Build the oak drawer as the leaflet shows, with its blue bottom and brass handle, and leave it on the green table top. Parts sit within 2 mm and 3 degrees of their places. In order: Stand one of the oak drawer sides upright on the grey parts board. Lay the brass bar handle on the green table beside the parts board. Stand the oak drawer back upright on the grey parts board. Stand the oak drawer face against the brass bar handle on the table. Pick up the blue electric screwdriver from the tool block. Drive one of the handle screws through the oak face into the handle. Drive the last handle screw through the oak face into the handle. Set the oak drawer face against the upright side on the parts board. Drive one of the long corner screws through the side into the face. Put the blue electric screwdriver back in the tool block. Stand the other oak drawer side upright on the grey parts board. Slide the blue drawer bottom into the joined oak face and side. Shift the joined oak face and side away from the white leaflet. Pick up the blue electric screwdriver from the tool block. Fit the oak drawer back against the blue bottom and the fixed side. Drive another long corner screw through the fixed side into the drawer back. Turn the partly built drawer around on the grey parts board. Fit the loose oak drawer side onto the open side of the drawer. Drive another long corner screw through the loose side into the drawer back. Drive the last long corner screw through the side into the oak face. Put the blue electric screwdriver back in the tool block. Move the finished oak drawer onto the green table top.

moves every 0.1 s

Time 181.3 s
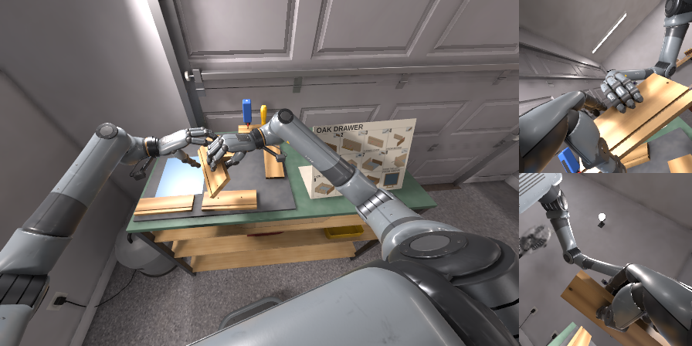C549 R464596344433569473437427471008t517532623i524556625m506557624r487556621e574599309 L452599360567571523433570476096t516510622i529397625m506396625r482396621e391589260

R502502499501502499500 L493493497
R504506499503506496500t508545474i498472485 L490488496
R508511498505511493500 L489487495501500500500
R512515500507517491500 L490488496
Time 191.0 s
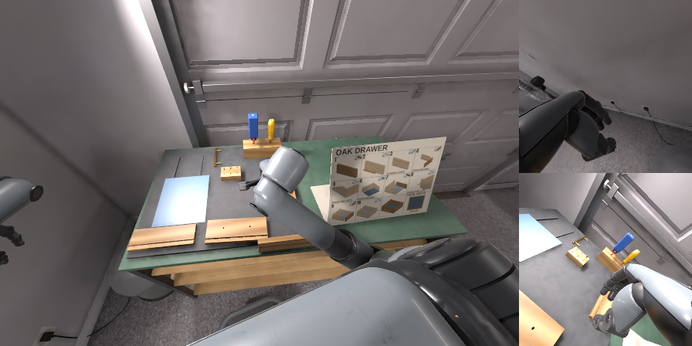C549 R504611338503600502485498599036t517520623i526573625m506573624r485573621e569620281 L312633294500600500552500585023t516473623i525433625m506433624r486433621e373566241

L501500503 B500500462
R501501503 B500500452
R502501502 B500500445
R502500499500501500500 L502499500 B500500438
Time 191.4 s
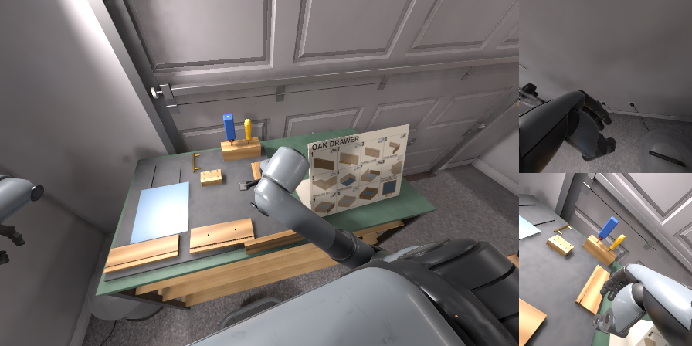C549 R504611338503600502486499599036t517520623i526573625m506573624r485573621e568620281 L312633295500600500552500585023t516473623i525433625m506433624r486433621e373566238

B500500432
B499500426
R501500501 L500500501 B500500422
B500500419
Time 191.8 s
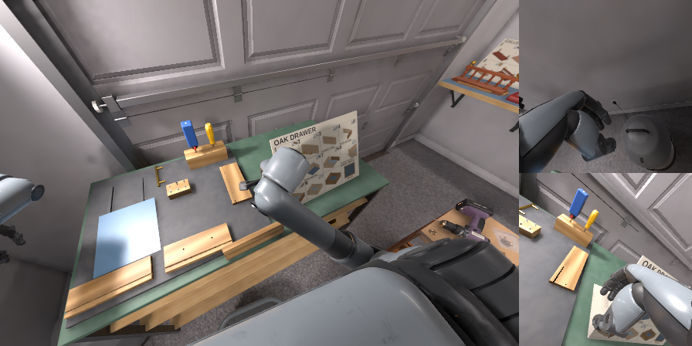C549 R504611338503600502486499599036t517520623i526573625m506573624r485573621e567620282 L312633295500600500552500585023t516473623i525433625m506433624r486433621e372566237

L501499501 B500500417
B500500418
B500500420
B500500423
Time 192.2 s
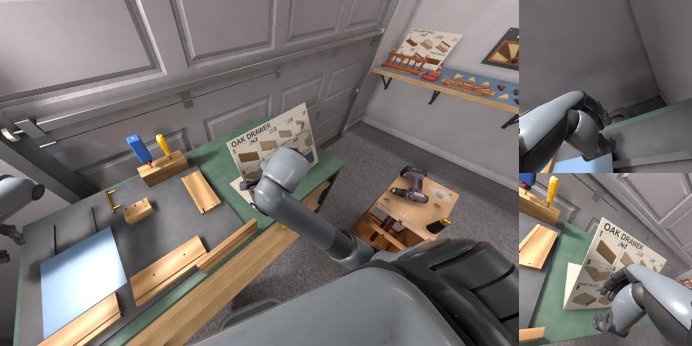C549 R504611338503600502486499599036t517520623i526573625m506573624r485573621e567620282 L312633295500600500552500585023t516473623i525433625m506433624r486433621e372566238

B500500428
B500500434
L499500499 B500500442
B500500450
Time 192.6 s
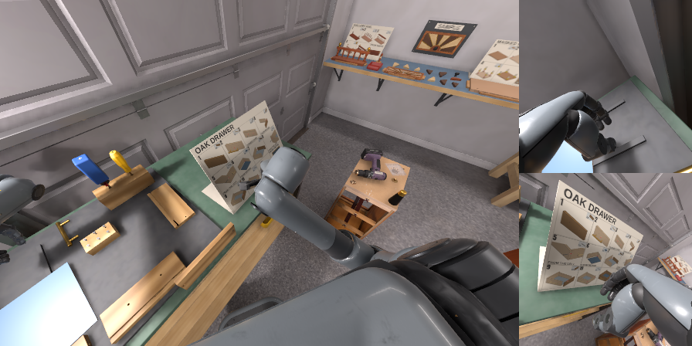C549 R504611338502600502486499599036t517520623i526573625m506573624r485573621e568620281 L312633295500600500552500585023t516473623i525433625m506433624r486433621e372566239

R499500499 B500500460
L500500498 B500500469
B500500480
R499499500 L499500498 B500500490
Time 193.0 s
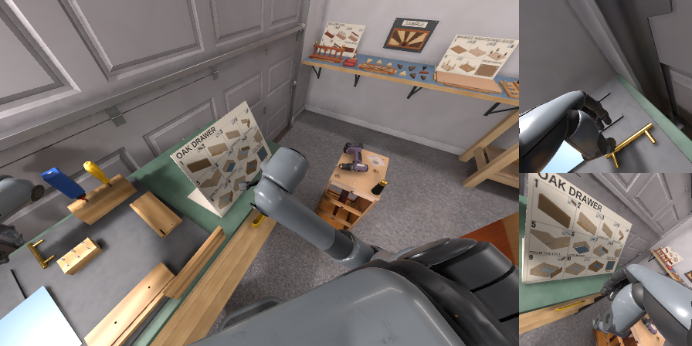C549 R504611338502600502486499599036t517520623i526573625m506573624r485573621e568620280 L312633295500600500552500585023t516473623i525433625m506433624r486433621e372566240

R498499500500499500500 L499500498
hold
hold
L500500500
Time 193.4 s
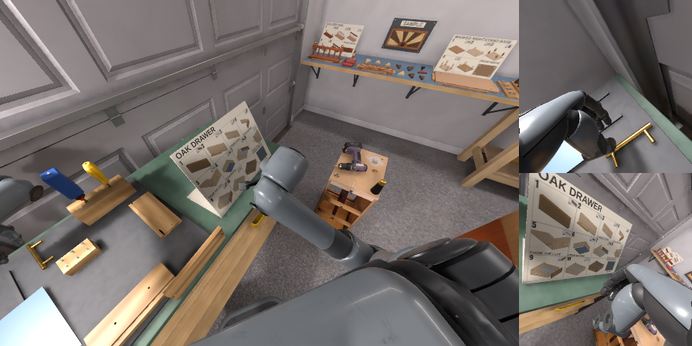C549 R504611338503600502485499599036t517520623i526573625m506573624r485573621e569620280 L312633294500600500552500585023t516473623i525433625m506433624r486433621e373566241

hold
hold
Lt500501500i500499500
Lt500507502i501492502m500505497r500502499
Lt500519503i502479503m500517483r501515490
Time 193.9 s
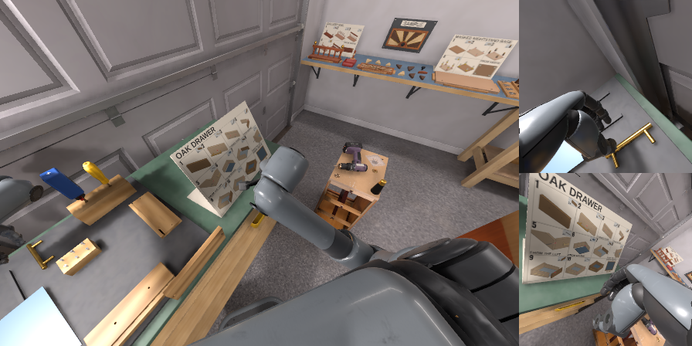C549 R504611338503600502485499599036t517520623i526573625m506573624r485573621e569620280 L312633294500600500552500585028t516477624i526428626m506436622r486434620e373566241

Lt500531500i503469500m500523465r502527470
Lt501532497i503471497m500517461r501525458
Lm500504472r500511461
Lm500501487r499500476
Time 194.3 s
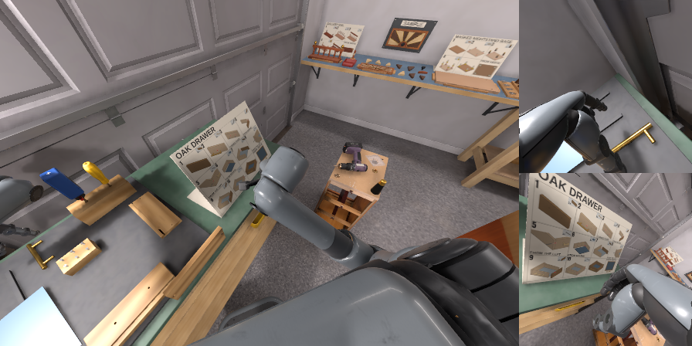C549 R504611338502600502485499599036t517520623i526573625m506573624r485573621e569620280 L312633294500600500552500585068t517511623i529397625m506456580r487461574e373566241

Lm500501494r500498489
Lm500501496r500499495
L500501500t500497501i500503501r500500498
L500504500t500492502i499509501m500499499
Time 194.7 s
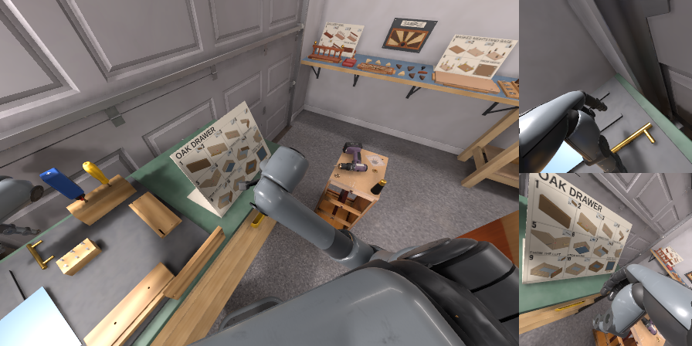C549 R504611338502600502485499599036t517520623i526573625m506573624r485573621e568620280 L312633294500600500552500585067t517511623i529398625m506457575r487460567e373566241

L500508500t500489501i499511500
L499514500t499489501i499510499
L499519500t499490497i499509493
L499522500t500489490i499511486
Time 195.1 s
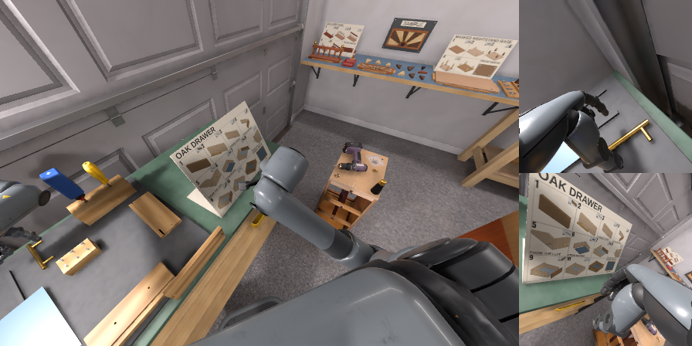C549 R504611338502600502485499599036t517520623i526573625m506573624r485573621e568620280 L311639294500600500552500585048t517498624i527412624m506456575r487460567e374569243

L500522500500501500500t500488486i499511486
L500520500t500489486i499510490
L500515500t500490492i499510496
L500510500t500490497i499510499
